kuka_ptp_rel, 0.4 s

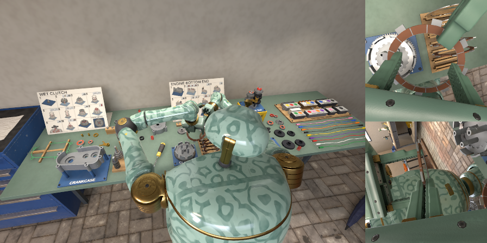R joints 75 16 -48 61 -107 137 139, 477 -38 215, -66 67 -35, 25 -25 -94, 2. L joints 103 22 -81 114 114 -101 99, 443 -4 206, 24 -25 -94, -42 -90 13, 70. Torso joints 303. Base. Camera -191 174 865, 74 -12 -67, -17 -99 -1

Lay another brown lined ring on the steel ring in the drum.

R: PTP_REL {A1 -0.09, A2 0.05, A3 0.03, A4 0.10, A5 0.07, A6 0.06, A7 0.00}
R: GRIP(18.9)
L: GRIP(87.1)
